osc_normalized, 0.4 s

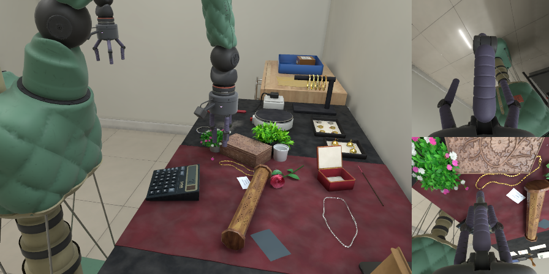R 201 -526 87, 0 1 -100, 0 -100 -1, 31. L 544 -3 234, 0 0 -100, 0 -100 0, 102. Camera -617 -648 477, 89 19 -42, 21 -98 0

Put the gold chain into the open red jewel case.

[-0.010, -0.004, -0.230, 0.000, 0.000, 0.000, 0.38, 0.003, 0.003, -0.003, 0.000, 0.000, 0.000, -1.00]
